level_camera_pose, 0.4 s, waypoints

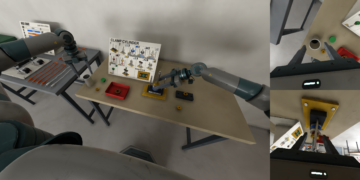R 156 488 447, -71 67 21, -28 0 -96, 68. L -377 465 529, 1 100 0, 93 -1 37, 80. Base. Head 16 51. Camera 584, 0 78 63, 100 0 0
R539622362429567521472500404068 L406616382501600500593499537080 B500500500 E500500

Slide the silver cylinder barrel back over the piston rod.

R539626362429567521472501404068
